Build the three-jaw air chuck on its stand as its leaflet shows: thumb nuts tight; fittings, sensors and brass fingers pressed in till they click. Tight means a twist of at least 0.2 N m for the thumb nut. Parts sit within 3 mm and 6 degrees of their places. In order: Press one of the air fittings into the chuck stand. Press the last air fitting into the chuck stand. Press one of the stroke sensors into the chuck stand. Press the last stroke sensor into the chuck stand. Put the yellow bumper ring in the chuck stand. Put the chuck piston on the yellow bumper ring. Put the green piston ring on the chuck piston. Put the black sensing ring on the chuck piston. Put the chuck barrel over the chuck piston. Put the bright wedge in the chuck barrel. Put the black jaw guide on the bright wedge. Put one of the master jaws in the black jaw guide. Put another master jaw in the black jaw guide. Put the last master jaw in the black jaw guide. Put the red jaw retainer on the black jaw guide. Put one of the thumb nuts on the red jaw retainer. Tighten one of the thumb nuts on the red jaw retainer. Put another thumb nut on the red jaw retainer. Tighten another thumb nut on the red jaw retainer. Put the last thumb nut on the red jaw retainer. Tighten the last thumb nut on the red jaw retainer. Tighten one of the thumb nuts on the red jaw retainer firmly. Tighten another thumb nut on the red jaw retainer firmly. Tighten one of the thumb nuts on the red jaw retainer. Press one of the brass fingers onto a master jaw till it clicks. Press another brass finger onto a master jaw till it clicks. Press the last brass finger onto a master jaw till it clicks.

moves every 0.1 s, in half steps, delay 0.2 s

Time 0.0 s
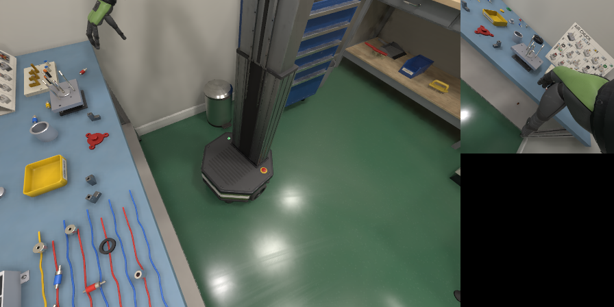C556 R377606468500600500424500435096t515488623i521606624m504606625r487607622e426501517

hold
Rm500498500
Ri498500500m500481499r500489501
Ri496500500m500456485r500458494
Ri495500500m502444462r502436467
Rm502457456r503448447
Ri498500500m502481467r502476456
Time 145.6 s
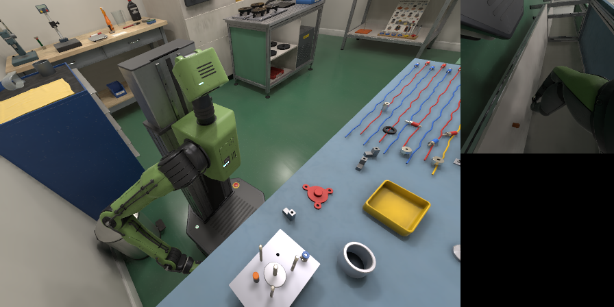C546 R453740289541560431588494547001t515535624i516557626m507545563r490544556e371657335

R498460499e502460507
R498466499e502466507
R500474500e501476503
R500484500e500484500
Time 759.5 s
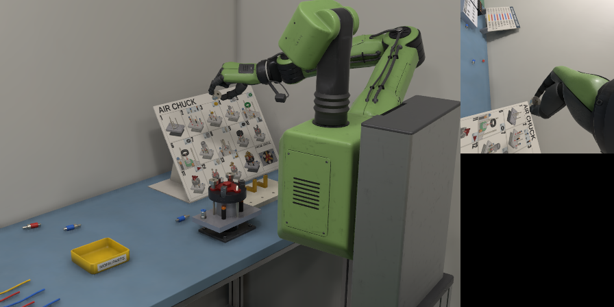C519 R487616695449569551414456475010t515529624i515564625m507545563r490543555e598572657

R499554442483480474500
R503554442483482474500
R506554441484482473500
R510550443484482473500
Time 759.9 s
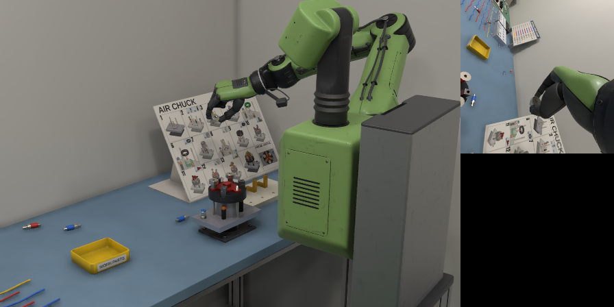C519 R486627684457582537411468468010t515529624i515564625m507545563r490543555e592566656

R513548444482484472500
R518548444482486474500
R519546445483486474500
R523542447484486473500
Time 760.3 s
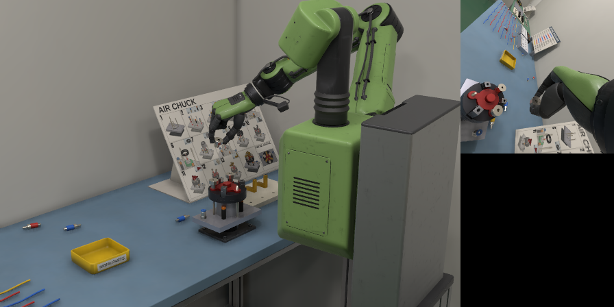C519 R489640669473594520411483459010t515529624i515564625m507545563r490543555e582560655

R524536449484488473500
R521532455487490476500
R520526463489490481500
R519520469488492483500
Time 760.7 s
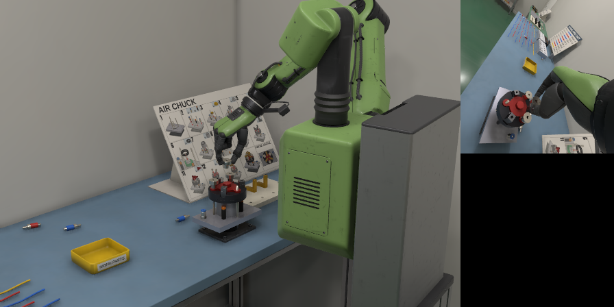C519 R494648659488599509412494452010t515529624i515564625m507545563r490543555e575557655

R516514476491494487500
R511512481494496488500
R506506487
R502502496499500497500t500508498
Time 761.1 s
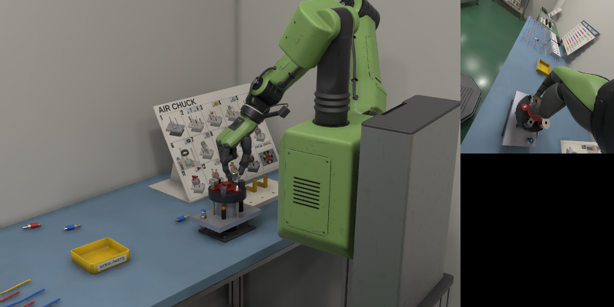C519 R499653652500600501415501447010t515529624i515564625m507545563r490543555e570556654

hold
hold
hold
hold
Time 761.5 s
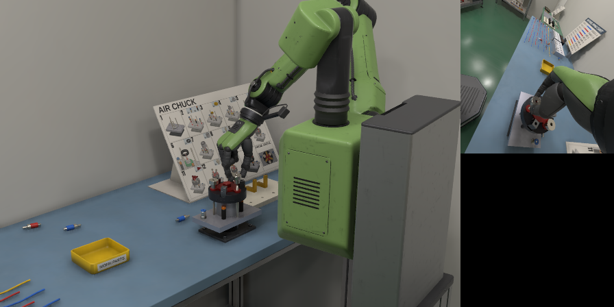C519 R500654651504600499415503447010t515529624i515564625m507545563r490543555e568555654

R500500500500498500500
R501504503499496502500
R502510505500496504500e505512509
R504510506500494504500
R505510504
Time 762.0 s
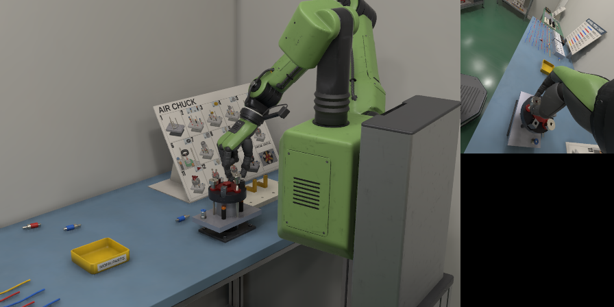C519 R500654651503600499416502445010t515529624i515564625m507545563r490543555e569557655

R502512501
R500510500500502500500
R500512500500504500500
R500512500500504500500
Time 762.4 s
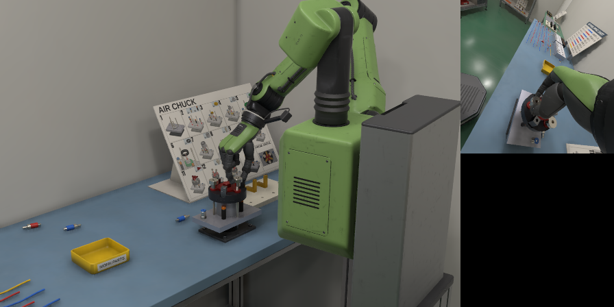C519 R500656652501600499418501443010t515529624i515564625m507545563r490543555e569558657

hold
hold
hold
Rt501504499i501496499m500500501r500500501
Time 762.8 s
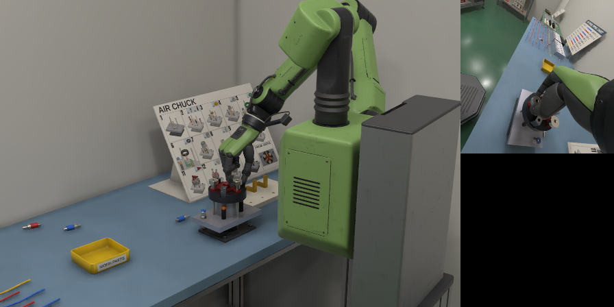C519 R500658652501600499416500445010t514530624i515564626m507545563r490543555e569559657

Rt500496500i500504500m500500502r500499502
Rt498495500i501505500m500500503r500499503
Rt493497500i506503500
Rt488502500i512498500m500500503r500500502
Rt486507500i514493500
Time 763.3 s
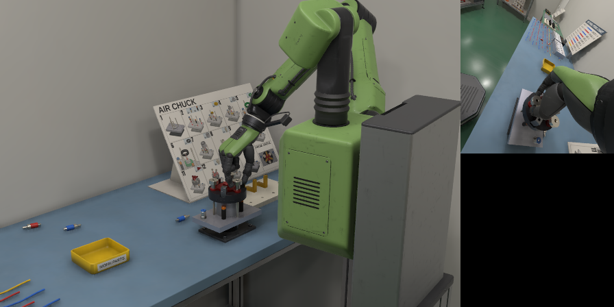C519 R500658652501600499416500445016t512526624i517569626m507545565r490542558e569560657

Rt490508500i510492500r500500502
Rt497509500i502492499m500500501
Rt505510499i496490498
Rt508510499i494490498m500500501
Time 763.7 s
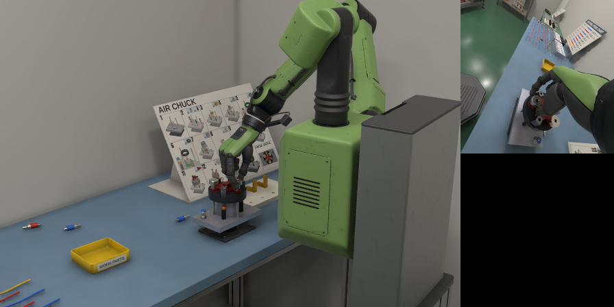C519 R500658652501600499416500445006t499532624i531562626m507545567r490542560e569560657

Rt509506500i496493499
Rt509505500i496494498
Rt509505499i495495497m500500501r500500501
Rt510505498i494495497
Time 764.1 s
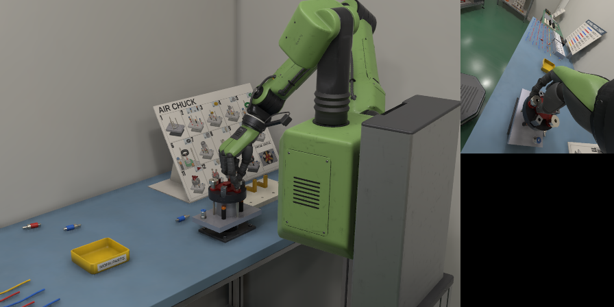C519 R500658652501600499416500445001t501536624i528558626m507545568r490542560e569559657

Rt511505498i494494497
Rt511506497i494493497
Rt510507497i494492497
Rt509509497
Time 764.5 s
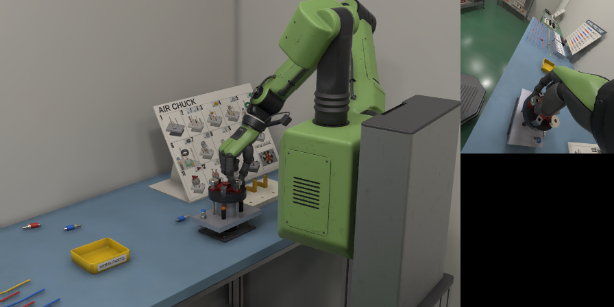C519 R500658652501600499416500445007t506532624i522562626m507545569r490542561e569560657

Rt508509498i497491498
Rt503499500i498501500
Rt502496500i499504500
Rt500495500i500504500
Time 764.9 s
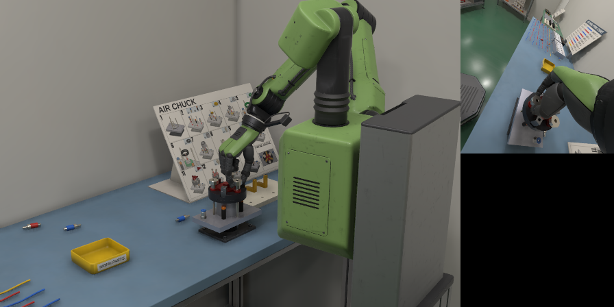C519 R500658652501600499416500445010t513530624i516565626m507545569r490542561e569560657

Rt496497500i504503500
Rt490501500i510499500
Rt486505500i514495500
Rt487508500i512493500
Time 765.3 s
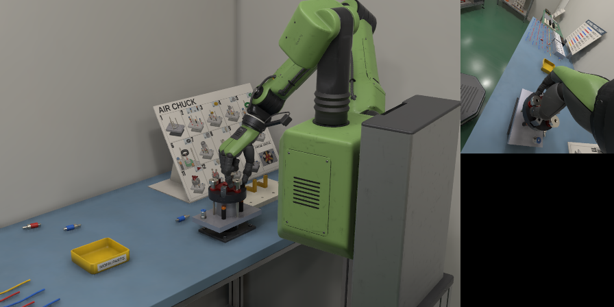C519 R500658652501600499416500445016t512526624i517569626m507545569r490542561e569560657

Rt494508500i505492499
Rt502510499i498491498
Rt508511499i494489498
Rt510507499i495492498
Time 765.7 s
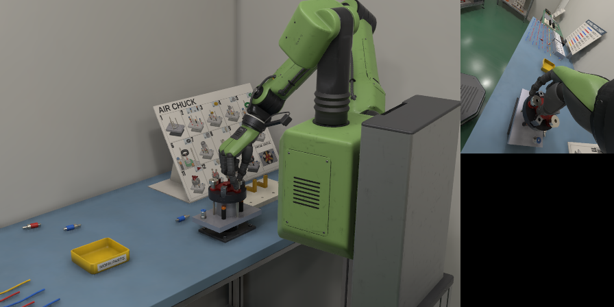C519 R500658652501600499416501445003t499535624i530559625m507545569r490542561e569559657

hold
Rt509505499i496494497
Rt510505499i495495497
Rt511505498i494495497
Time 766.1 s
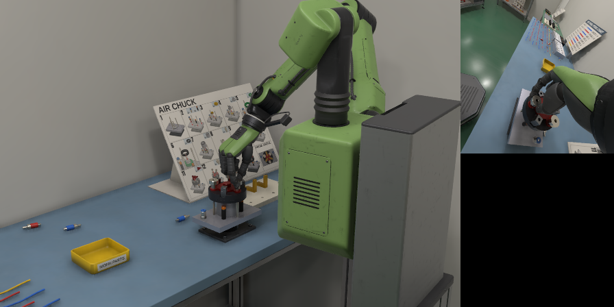C519 R500658652501600499416500445002t502535624i527558626m507545569r490542561e569559657

Rt511506498i493494497
Rt511507498i494493498
Rt510508498i495492498
Rt509509497i496491497
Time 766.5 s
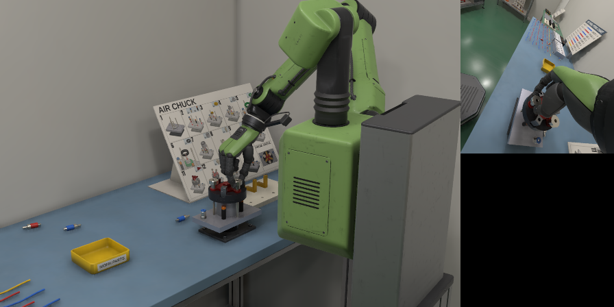C519 R500658652501600499416500445008t508532624i521563625m507545569r490542561e569560657

R500500500t504499500i497500500
Rt502497500i498503500
Rt501495500i500504500
Rt498496500i502503500
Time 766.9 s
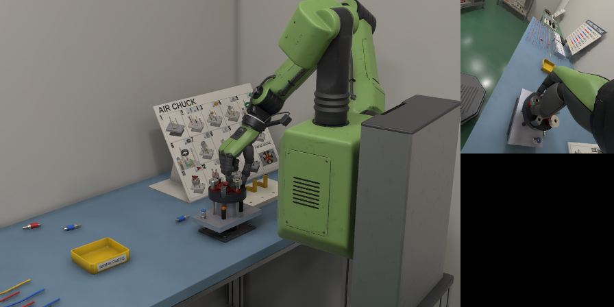C519 R500658652501600499416500445011t514529624i515565626m507545569r490542561e569560657

Rt492499500i508501500
Rt487504500i513496500
Rt486508500i513493500
Rt491508499i508492499
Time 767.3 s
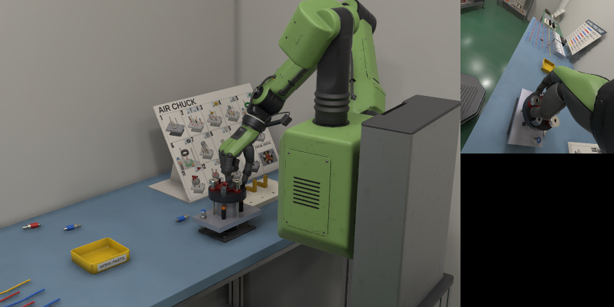C519 R500658652501600499416500445015t507526624i523568626m507545569r490542561e569560657

Rt499509499i500492499
Rt506510499i496490498
Rt508510499i494490498
Rt509506500i496493498
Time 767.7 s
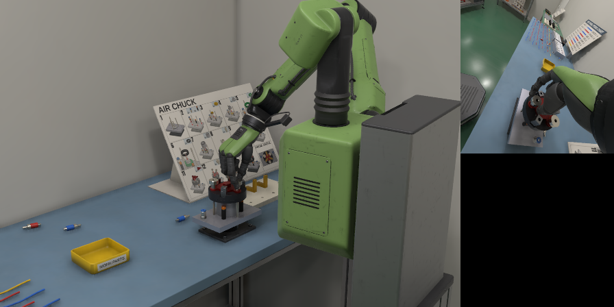C519 R500658652501600499416500445002t499535624i529559625m507545569r490542561e569560657

Rt509505500i495494498
Rt510505499i495495497
Rt510505498i494495497
Rt511506498i494494497
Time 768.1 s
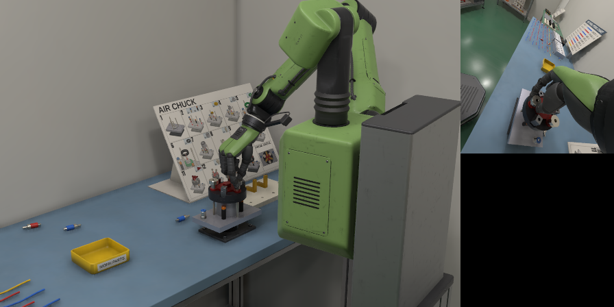C519 R500658652501600499416500445003t503534624i526560626m507545569r490542561e569560657

Rt511506497i494493497
Rt510507497i494492497
Rt509509497i495491497
hold
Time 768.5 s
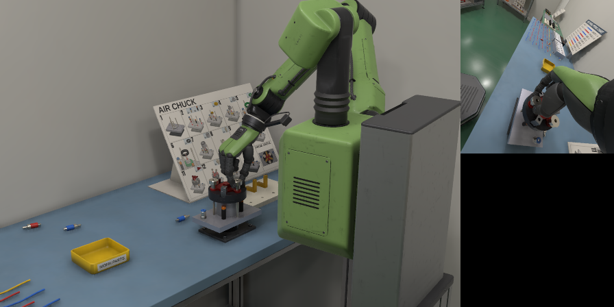C519 R500658652501600499416500445008t509531624i520564626m507545569r490542561e569560657

Rt502498500i498501500
Rt501495500i500504500
Rt500495500i501504500
Rt495497500i506502500
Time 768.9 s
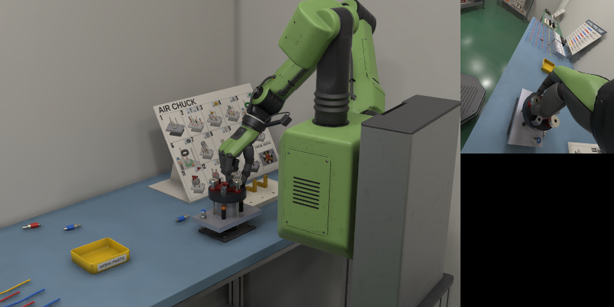C519 R500658652501600499416500445012t514528624i515566626m507545569r490542561e569560657

Rt489502500i511498500
Rt485506500i513494500
Rt488508500i510492500
Rt496509499i504492499
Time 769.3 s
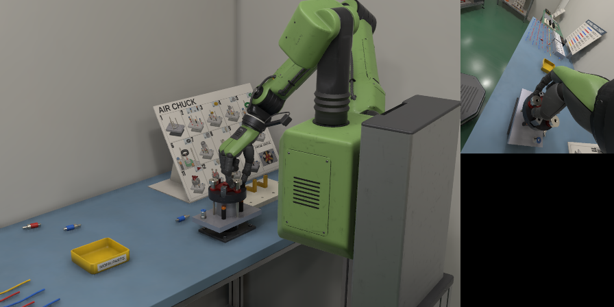C519 R500658652501600499416500445013t504528624i526566626m507545569r490542561e569560657

Rt504510499i497491498
Rt508511499i494490497
Rt509506500i495493498
hold
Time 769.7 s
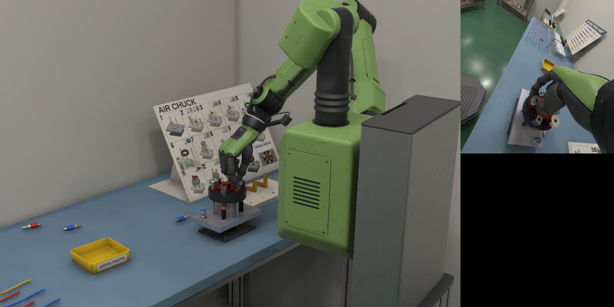C519 R500658652501600499416500445001t500536623i529558625m507545569r490542561e569560657

Rt510505499i496494498
Rt510505499i495494498
Rt511505498i494494497
Rt511506498i494494497
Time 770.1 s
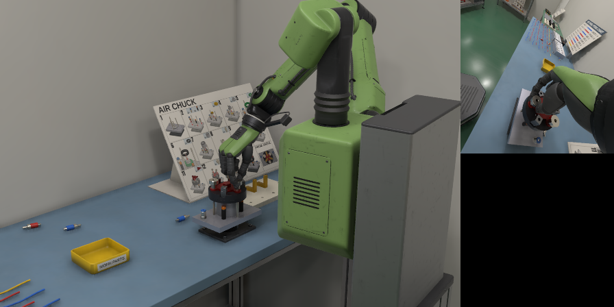C519 R500658652501600499416500445004t503534624i526560626m507545569r490542561e569560657

Rt511507497i494493497
Rt510508497i495492497
Ri496491497
Rt503499500i496501500
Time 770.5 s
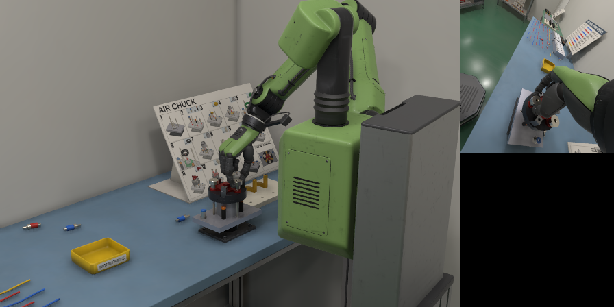C519 R500658652501600499416500445009t510531624i519564626m507545569r490542561e569560657

Rt502496500i498503500
R500500500t501495500i500504500
Rt497496500i503503500
Rt491500500i509500500
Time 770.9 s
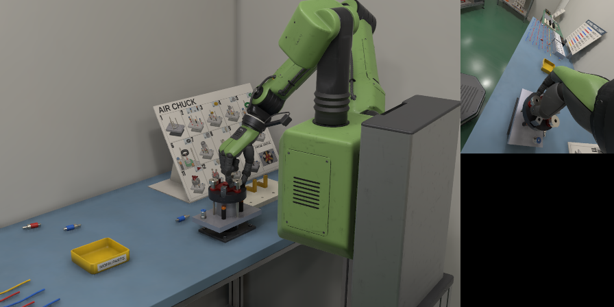C519 R500658652501600499416500445013t514528624i515567626m507545569r490542561e569560657

Rt486505500i513496500
Rt487508500i513493500
Rt493508500i507492500
Rt501509500i500491499
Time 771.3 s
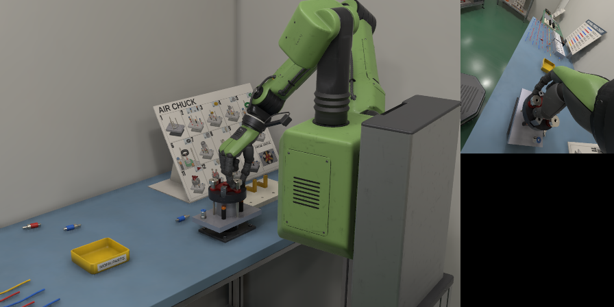C519 R500658652501600499416500445011t502529624i528565626m507545569r490542561e569560657

Rt507510499i495489498
Rt508510499i494490497
Rt508505499i495494498
Rt508505499
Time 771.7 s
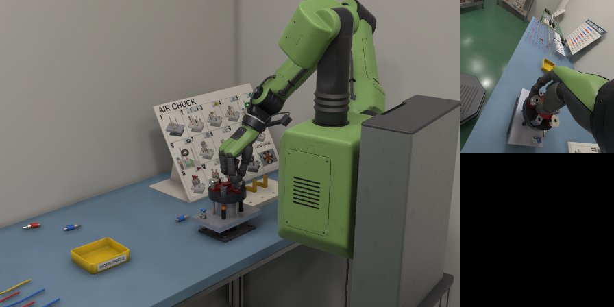C519 R500658652501600499416500445001t501536624i529558626m507545569r490542561e569560657

Rt509505499i494495498
Rt510506498i494494497
Rt510506498i493494497
Rt510507498i494493497
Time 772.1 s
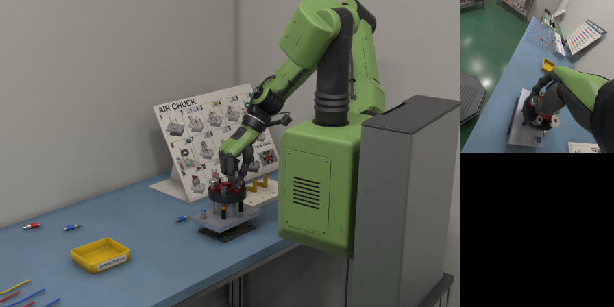C519 R500658652501600499416500445005t505533624i524561626m507545569r490542561e569560657

Rt510508497i495492497
Rt509509497i496491497
hold
Rt502497500i498502500
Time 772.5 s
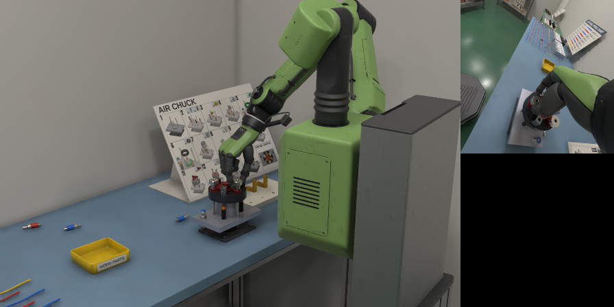C519 R500658652501600499416500445009t512531624i518564626m507545569r490542561e569560657

Rt500495500i500504500
Rt498495500i502504500
Rt493498500i507501500
Rt487503500i511497500
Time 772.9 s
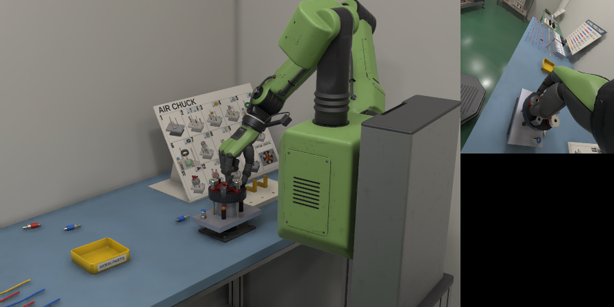C519 R500658652501600499416500445014t515527624i515567626m507545569r490542561e569560657

Rt485507500i513493500
Rt490508499i509492499
Rt498509499i503492499
Rt504510499i496491498
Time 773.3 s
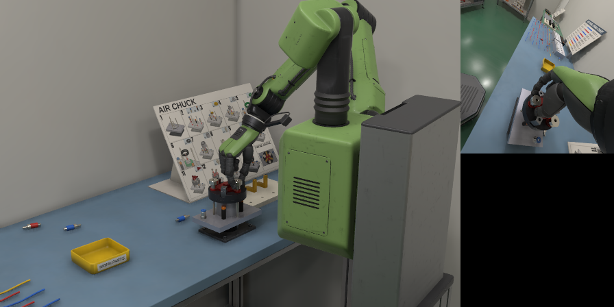C519 R500658652501600499416500445010t501530624i528564626m507545569r490542561e569560657

Rt508510499i494490498
Rt509506500i495493498
Rt509505500i496494498
Rt509504499i495494497
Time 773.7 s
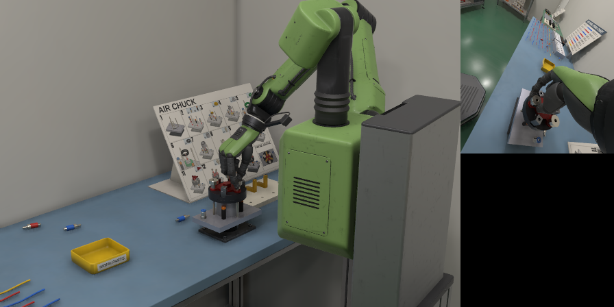C519 R500658652501600499416500445000t501537624i528558626m507545569r490542561e569560657

Rt510505498i495494497
Rt511505498i494494497
Rt511506498i494493497
Rt510507498i493492498
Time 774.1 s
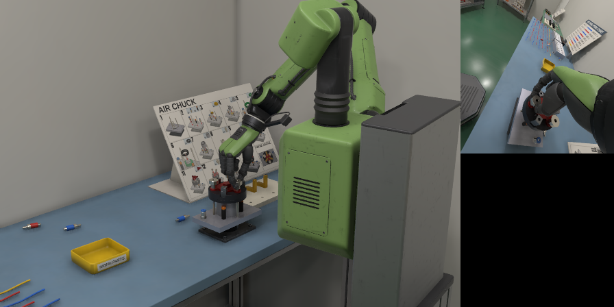C519 R500658652501600499416501445006t505533624i524562626m507545569r490542561e569560657

Rt509508497
Rt508509497i497491497
Rt503498499i498501499
Rt501495500i499504499
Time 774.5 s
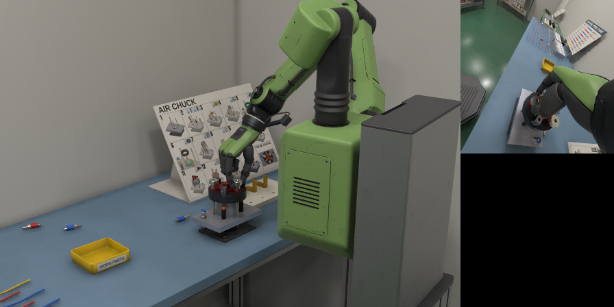C519 R500658652501600499416500445009t512531624i517565626m507545569r490542561e569560657

Rt500495500i500504500
Rt495497500i504502500
Rt490501500i510499500
Rt486505500i514495500
